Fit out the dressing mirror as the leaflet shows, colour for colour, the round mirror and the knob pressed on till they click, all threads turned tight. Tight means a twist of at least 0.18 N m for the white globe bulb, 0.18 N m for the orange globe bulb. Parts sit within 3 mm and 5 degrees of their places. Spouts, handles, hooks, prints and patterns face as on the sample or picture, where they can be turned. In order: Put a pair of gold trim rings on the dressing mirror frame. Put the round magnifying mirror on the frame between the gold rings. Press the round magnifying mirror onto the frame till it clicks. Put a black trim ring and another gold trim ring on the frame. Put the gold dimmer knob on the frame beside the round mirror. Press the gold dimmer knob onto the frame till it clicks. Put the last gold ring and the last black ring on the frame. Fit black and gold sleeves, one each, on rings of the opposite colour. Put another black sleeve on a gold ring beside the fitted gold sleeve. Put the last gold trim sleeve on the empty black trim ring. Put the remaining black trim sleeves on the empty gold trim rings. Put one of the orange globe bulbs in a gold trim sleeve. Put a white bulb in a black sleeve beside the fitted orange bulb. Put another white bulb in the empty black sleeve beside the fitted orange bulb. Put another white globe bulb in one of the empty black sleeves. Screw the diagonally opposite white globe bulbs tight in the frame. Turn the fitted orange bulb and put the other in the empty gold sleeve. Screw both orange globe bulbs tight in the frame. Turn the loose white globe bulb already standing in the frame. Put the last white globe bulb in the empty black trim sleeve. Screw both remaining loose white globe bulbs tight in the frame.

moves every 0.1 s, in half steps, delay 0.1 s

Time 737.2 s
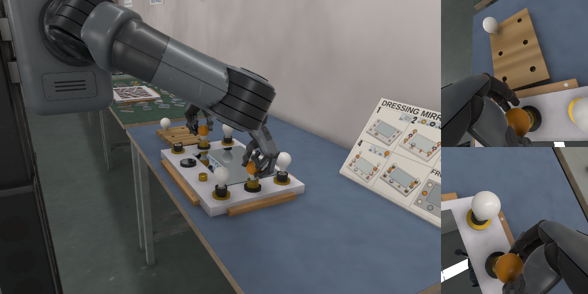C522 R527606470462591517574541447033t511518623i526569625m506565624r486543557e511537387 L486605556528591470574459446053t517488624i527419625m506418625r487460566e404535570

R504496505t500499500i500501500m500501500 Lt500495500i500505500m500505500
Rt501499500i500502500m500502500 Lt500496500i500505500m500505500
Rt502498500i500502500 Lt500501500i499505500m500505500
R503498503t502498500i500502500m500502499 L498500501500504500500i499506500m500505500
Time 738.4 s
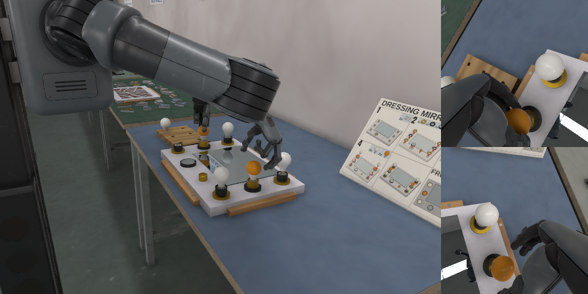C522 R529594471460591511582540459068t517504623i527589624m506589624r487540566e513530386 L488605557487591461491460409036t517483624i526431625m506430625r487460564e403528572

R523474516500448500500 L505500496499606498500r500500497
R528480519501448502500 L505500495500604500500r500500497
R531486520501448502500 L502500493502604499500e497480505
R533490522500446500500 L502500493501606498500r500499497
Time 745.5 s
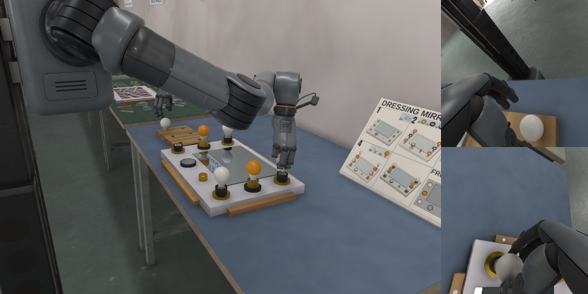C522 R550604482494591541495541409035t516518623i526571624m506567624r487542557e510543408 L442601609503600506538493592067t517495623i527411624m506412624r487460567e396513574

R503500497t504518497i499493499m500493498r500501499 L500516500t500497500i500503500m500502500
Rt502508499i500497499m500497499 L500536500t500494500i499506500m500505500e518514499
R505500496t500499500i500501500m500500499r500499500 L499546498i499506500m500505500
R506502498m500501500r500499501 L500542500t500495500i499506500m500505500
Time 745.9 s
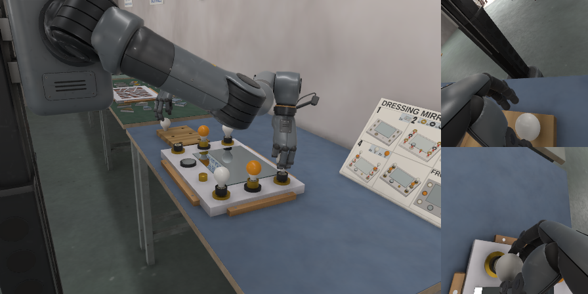C522 R550604482494591541495541409037t516516623i526572624m506568624r486542557e509543408 L442608609503600506537493592057t517490623i527416624m506416625r487460567e399516574

R506500498t500499500i500502500m500502500 L498534499t500495500i499505500m500505500
R504500499499494498500t501499500i500503500m500502500 L500522500i500505500m500505500
R506500498500474500500t501497500i500505500m500505500 L500512500t500496500i500505500m500505500
R506500500500452500500t502494500i501507500m500512500r500499504 Lt500496500i500505500m500505500
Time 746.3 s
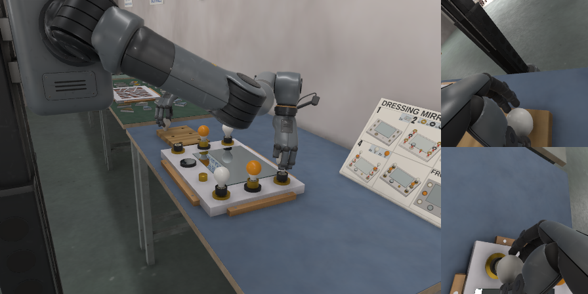C522 R551604482491591540502541409043t515513623i526575624m506571624r487542557e510542408 L442613609503600506538493592046t517485623i526423624m506422625r487460567e401519574

R507500502500426500500t502494500i501506500r500499505e512478490 Lt500496500i500505500m500505500
R507500504500406500500t501498500r500499506 Lt500496500i500504500m500505500
R507498504500398500500t500502500r500499505 L500498500t500501500i500499500m500505500
R506500507501398502500t500503500r500500504 Li500499500m500505500
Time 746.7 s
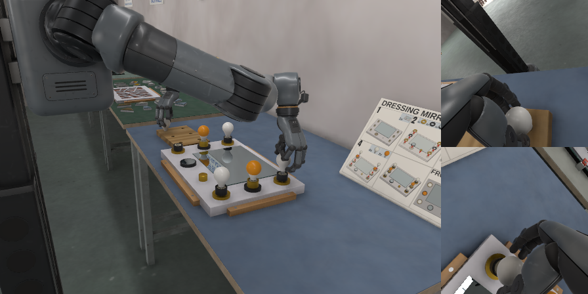C522 R552604482468591526558540429055t517509623i527581624m506582624r487540564e512538406 L442613609503600506538493592040t517483624i526426625m506428625r487460567e401519574

R506500507501396502500e509476487 Lt500496500i500502500m500501500
R504500507500398500500e508476485 L500496500t501487498i500506499m500503498r500500498
R502498508500398500500t500501500e506482486 L500484500t501480497i499509499m500506498r500500497
R498500509501398502500e504486486 L501472498t501486498i499507499m500506498r500500497
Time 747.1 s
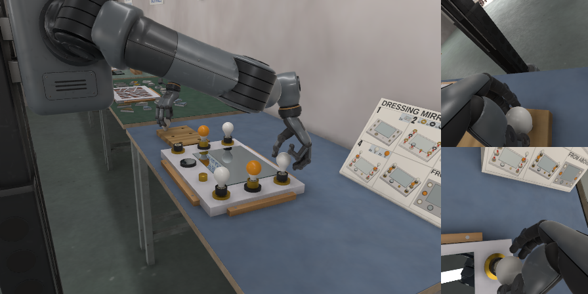C522 R552604483459591495591541491054t517511623i527581624m506582624r487541566e514533403 L442612609503600506537493592037t517481623i526426625m506428624r487460565e401518574

R498498509502398501500e505486488 L503456489t501486498i499508499m500507498r500500497
R496500507500398500500e504488491 L508446477m500508498r500500497
R495500505500398500500 L519454449500498500500r500500497
R495500505501398502500 L530468423500496500500t501485497i499509498r500500497
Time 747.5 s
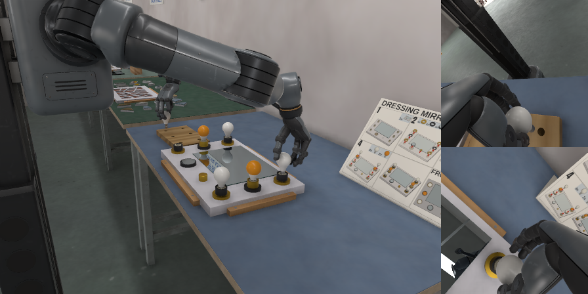C522 R552604484474591468571541557053t517512623i527581624m506582624r487541566e515531402 L444602603503600507537493593037t517481624i526427625m506429625r487460561e395511574

R493500504501398502500e504486499 L535478411498494501500r500500497
R492500502500398500500e504484501 L534482409498494501500t502482496i499509498m500508497
R492500502500396500500e503488503 L534484409t502481496i499510498m500509497r500499498
R492498500501396502500e502494506 L534486409499496498500t502480496
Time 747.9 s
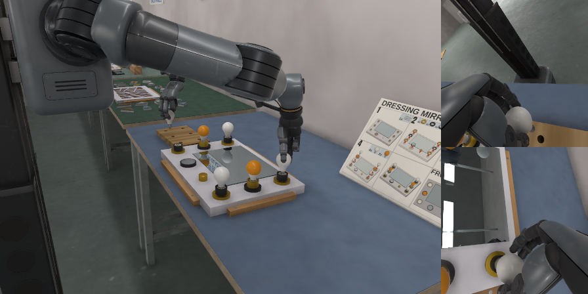C522 R551604484504591458511541591053t517512623i527581624m506582624r487541566e516528402 L452598583502600507534493594036t516481623i526427625m506429624r487459558e391506574

R491498498501396502500e502494508 L534486409r500499499
R491500496500398500500e503492512 L532486410498496501500r500499499
R491500496500398500500 L534486409498494501500r500499499
R494500493500398500500 L535486411
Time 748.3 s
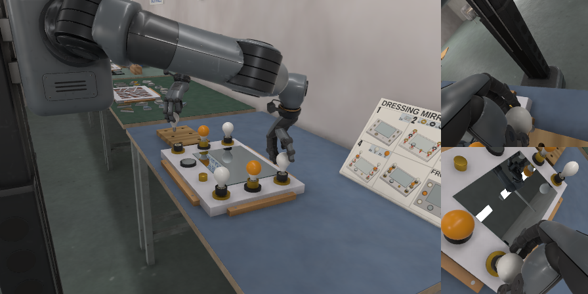C522 R550604484532591473443541572053t517512623i527581624m506582624r487541566e516526404 L459595563502600507531492595036t516481623i526427625m506429624r487458557e392506574

R496500493501396502500 L532488414498496499500e517502501
R495500491501396502500 L529492419498496499500e523502502
R497498490500396500500 L524500437e525504501
R500500492500396500500 L517506458500498500500e519508501
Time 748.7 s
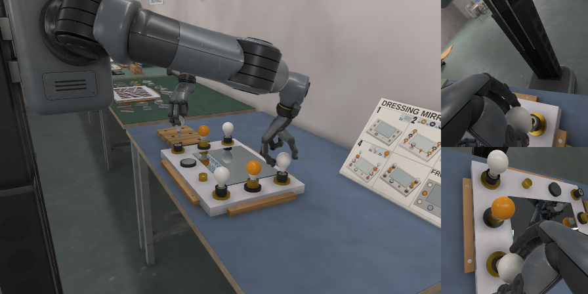C522 R550604483541591504409541511053t517512623i527581624m506582624r487541566e516526407 L466594546502600507529493596036t516481623i526427625m506429624r486458556e397506574

R502500491498396501500 L509506479
R504500491498396501500
R504500493500398500500
R505498495500400500500e502488506
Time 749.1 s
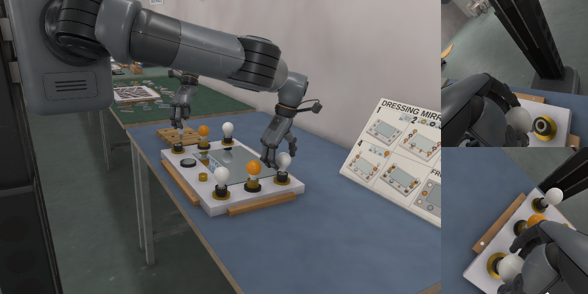C522 R550604483527591531428541444053t517512623i527581624m506582624r487541566e516525409 L467595544502600507528493596036t516481623i526427625m506429624r486458556e398507574

R505500495500416500500
R505500496500438500500
R501500498500466500500
hold
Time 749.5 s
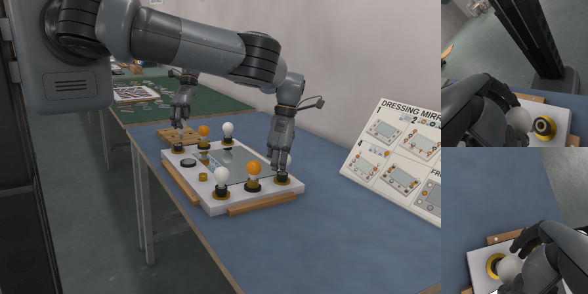C522 R550604482509591540462541417053t517512623i527581624m506582624r487541566e516523409 L467595544502600507528493596036t516481623i526427625m506429624r486458556e398507574

R500500500
R500500500500500500500
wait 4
R499500502 L498500501
hold
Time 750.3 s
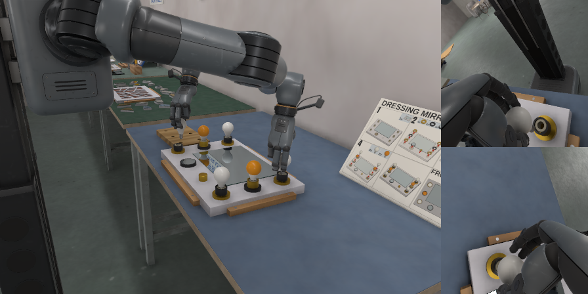C522 R550604482509591540463541417053t517512623i527581624m506582624r487541566e516524409 L467595544502600507528493596036t516481623i526427625m506429624r486458556e398507574

hold
hold
Rt500505500i500495500m500495500 L494506500498500501500
R498500501 L487512499497500503500
Rt500505500i500495500m500495500 L485514500495500504500
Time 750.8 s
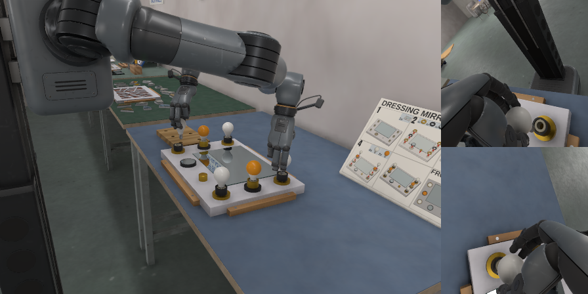C522 R550604482509591540463541417048t517514623i526578624m506579624r487541566e516524409 L466596544501600506528494596036t516481623i526427625m506429624r486458556e397508574

Rt500499500i500496500m500495500 L490514501
Ri500496500m500495500 L494514502499500502500
R499500498500504500500i500496500m500495500 L498514501
R498500501500526500500i500496500m500495500 L499514498t503480496r500499500
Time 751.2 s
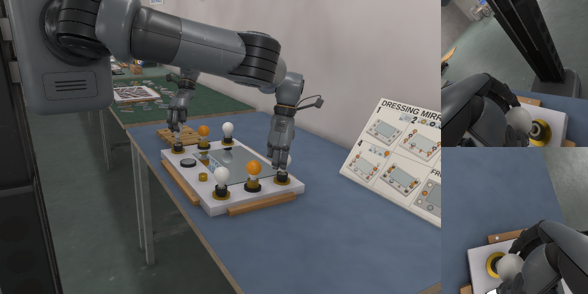C522 R550604483509591540462541417042t517514623i526573624m506573624r487541566e516524409 L464599544499600504528497596036t516481623i526427625m506429624r486458556e398509574

R497500503500552500500i500496500m500496500 L499514498
R493500506500578500500i500501500m500495500e501500502 L500516500
R494500508500598500500t500505500i500499500m500499500 L500516500500504500500
R496498509499606498500t501513498i500495499m500496498r500500498 L498510501500524500500
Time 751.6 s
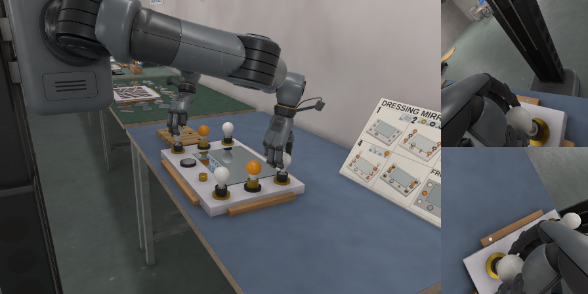C522 R549604483526591532429541442040t517514623i526572625m506569625r487541566e516524409 L464602544499600504528497596036t517481624i526427625m506429624r486457556e399511574

R497500511499610498500t501520497i499491498m500493497r500500497 L498502501500548500500
R499500511502608499500t501519497i499490498m500491497r500500497 L498502501500574500500
R501500510502608499500t501520497i499488498m500490497r500500497e501502487 L498502501500594500500e552514493
R503500510500608500500r500500497 L496502501500602500500
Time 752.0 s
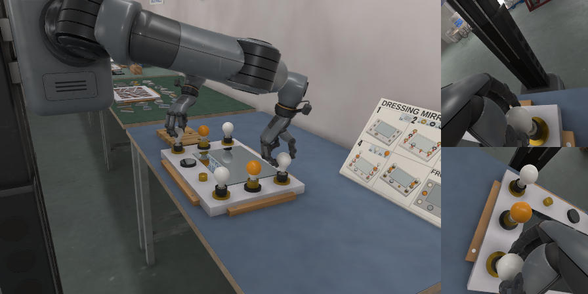C522 R550604484542591502410541513036t517517623i526571625m506569624r487541563e516526407 L464603543501600503566497575036t517481623i526427625m506429624r486457556e407515574

R505500509500610500500t502520496r500500497 L499502502500606500500
R507500509500610500500r500500497 L499502502502604499500
R509500508502610499500 L499502502502604499500e527500494
R508500506501608498500r500501498e502496487 L499502502500604500500
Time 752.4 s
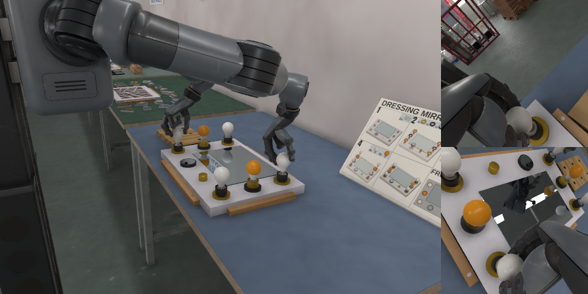C522 R550604484529591471448541575036t517517624i526570625m506568624r487541559e516528404 L463603544503600502600497506036t517481623i526427625m506429624r486457556e415516572

R509500504499608498500 L499500502500600500500
R511500503500608500500 L500500500499582498500
R511500501502610499500r500501498 L500500500499562498500
R510500497501608498500 L500500500500534500500
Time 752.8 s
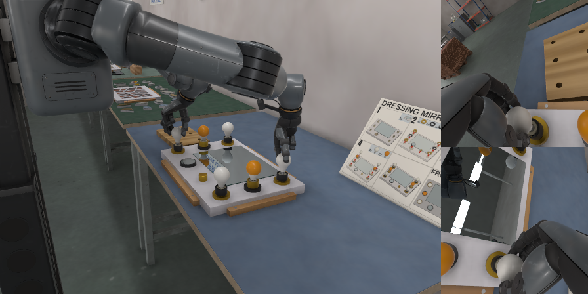C522 R551604484499591458520541589036t517517624i526570625m506567624r487542558e516528402 L463603544504600499581496442036t517481624i526427625m506429624r486457556e415515572

R509500495499610498500
R507500496499610498500e497508503
R507500494499610498500e498506507
R504500493500610500500
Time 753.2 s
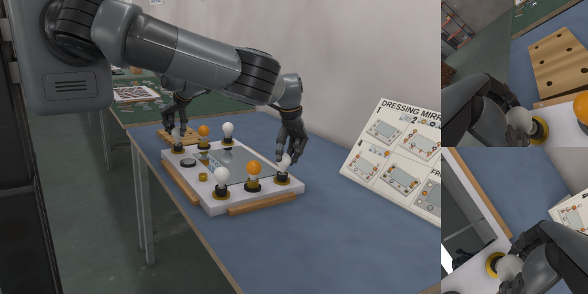C522 R552604484469591473579541545036t516516624i526569625m506567624r486542556e515531402 L463603544503600499575497434036t517481624i526427625m506429624r486457556e415515572

R502500491500608500500
R500500492499610498500
R498500492498610499500e494514514
R495500491498608501500
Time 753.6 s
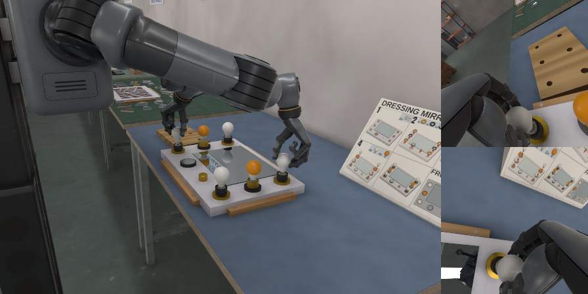C522 R552604483459591505587540473036t515517623i526569625m506568624r486542556e513535404 L463603544503600499575497434036t517481624i526427625m506429624r486457556e415515572

R494500493500610500500
R492500494500608500500
R491500496498604501500t505521496i499490497e490518517
R491500498498588501500e492514515
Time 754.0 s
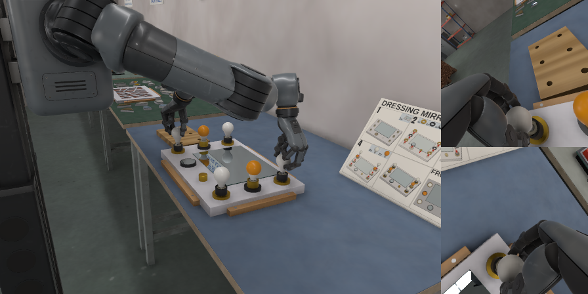C522 R551604482476591534540541418036t515517623i526570625m506568624r486542556e511539407 L463603544503600499575497434036t517481624i526427625m506429624r486457556e415515572

R494500500498566501500e493512510
R496500499499536502500 Lt501480496
R498500501501512502500
hold
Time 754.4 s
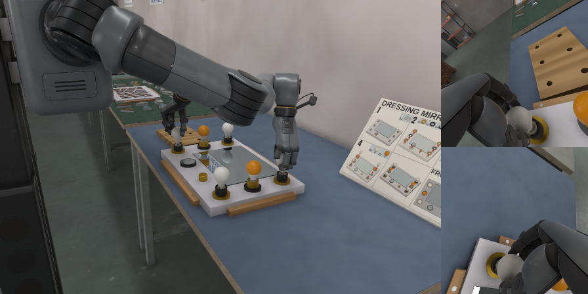C522 R550604482491591540504541409036t517517623i526570625m506568624r486542556e510541408 L463603544503600499575497434036t517481624i526427625m506429624r486457556e415515572

hold
Rt501510499i500494499m500496499 L502500501t500490498i500505499m500505499
R502498499t499500500i500500501m500499500 L503500503t500501500i500501500m500501500
Rt500499500i500501500m500501500 Li500499500m500499500
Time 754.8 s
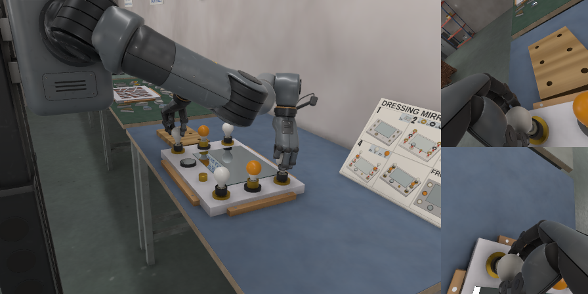C522 R550604482490591541504541409038t517516624i526571625m506569625r486542556e510541408 L463603544503600499575497434038t516482624i526426625m506428625r486457556e415515572

R500500500t500499500i500501500m500501500 L503500503t501501500i500498500m500499500
Rt500498499i500502499m500502499 Lt501501500i500498500m500498500
Rt500498500i500502500m500502500 L501502502499500498500t501502500i500497500m500497500
R500500500500492500500t500493500i501509500m500513500r500499504 L499502502495500495500t500506500i501494500m500491500r500502504
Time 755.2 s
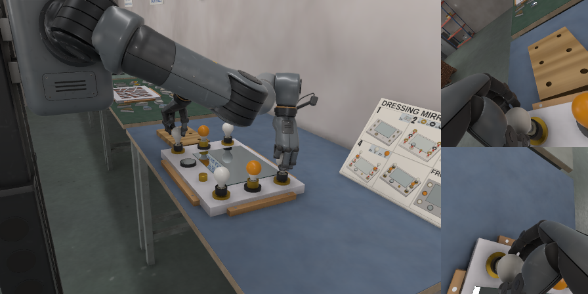C522 R550604482490591540504541409042t517514623i526573625m506571625r486542556e510541408 L464603545504600499575496434043t517484624i526424625m506425625r486457556e415515572

R502500499500484500500t500496500m500511500r500498506 L499500502487500491500t500505500m500491499r500503506
R502500501500480500500t500499500r500498507 L499500502485500490500m500495500r500502507e471474508
R501500502500480500500t500502500r500499506 L498502499485502490500t500501500r500501506e489458505
R502500499500480500500r500500504 L499502496485502490500m500501500e510424497
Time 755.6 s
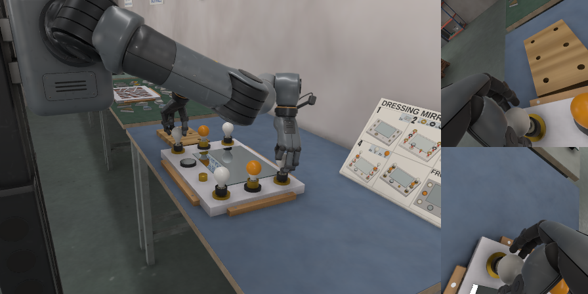C522 R551604482485591539516541410055t517511623i527581625m506582625r487540564e511541408 L463604545511599488574484435054t517489624i527419625m506418625r487460564e411510573

R504500499500478500500 L500502492485502490500r500500502e537396485
R504500499500474500500r500500501 L499504488483502492500t500499500r500500501e556380471
R502500499500470500500r500500501 L495498504488500493500e564378455
R502500499500470500500 L494494514495496495500e551404454
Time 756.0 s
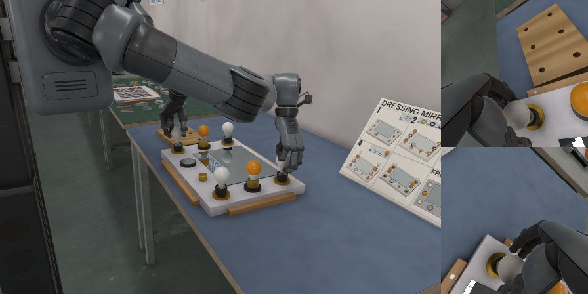C522 R551604482478591535533541415054t517512623i527581625m506582625r487540566e511539407 L464604543518596478572472436053t517488624i527419625m506418624r487460566e421486567

R502498501500470500500 L495494512497498497500e537440462
R501498502500470500500 L498498507e526466474
R501500502500470500500 L499500504500500500500e515484487
R502502501500476500500
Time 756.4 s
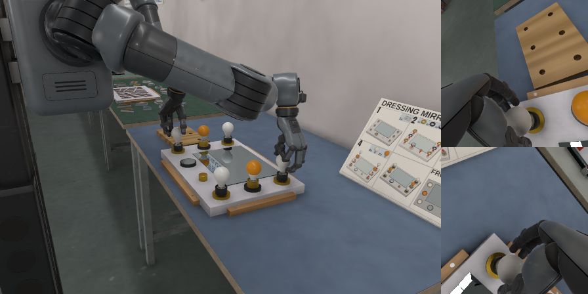C522 R551604482470591529552541425054t517512623i527582625m506582625r487540567e512538406 L463603545520595476572470438053t517488624i527419625m506418624r487460566e427476562

R502500499500488500500
hold
hold
R498500501500500500500t500502500i500499500m500498500 Lt500498500i500502500m500502500
Rt500505500i500495500m500495500 L502498501t500495500i500505500m500505500e508492491
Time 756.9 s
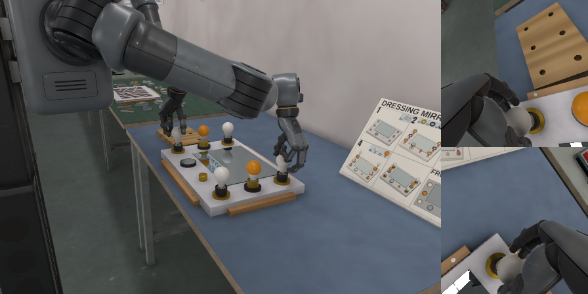C522 R551604482469591527556541428054t517512623i527581625m506582625r487540567e512537406 L463603545520595477572470438053t517488624i527419625m506419624r487460566e427477562

R498500501t500505500m500495500
Rt500505500i500495500m500495500 Lt500496500i500505500m500505500
Rt500499500i499495500m500495500 Lt500496500i500505500m500505500
R499498498500504500500i499494500m500495500 Li500505500m500505500
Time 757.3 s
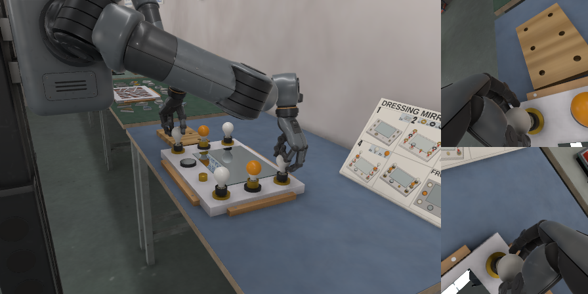C522 R551604482469591527556541428044t517516624i526576625m506576625r487540567e512537406 L464603545520595477572470438042t517483624i526425625m506425624r487460566e428476561

R498500499500520500500i499494500m500495500 Lt500501500i500505500m500505500
R495500497500540500500i499494500m500495500 Lt500499500i500501500m500500501
R493500498500562500500i500499500m500495500 Lt500491499i500503499m500502499r500500499
R491500498500576500500m500495500e493514510 Lt501483497i500506499m500506498r500500497
